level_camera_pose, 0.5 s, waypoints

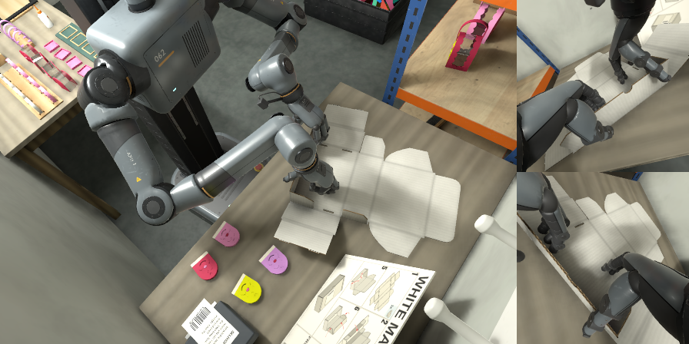R 19 828 402, -38 93 3, 92 38 -9, 96, tips 16 -15 121, 29 104 124, 6 110 124, -13 40 67. L 22 812 534, -10 98 -16, -87 0 50, 30, tips 17 -24 124, 26 -70 125, 6 -70 124, -15 -70 121. Base. Camera 869, -13 87 47, 99 15 0
R505707350462593503592538491096t500500500i500500500m500500500r500500500 L506703384490598484413500550030t500500500i500500500m500500500r500500500 B500500500

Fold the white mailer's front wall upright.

R505710350459591504591541490088t502524505i500502499m500494502 L508691387493599488424503565030i500500501
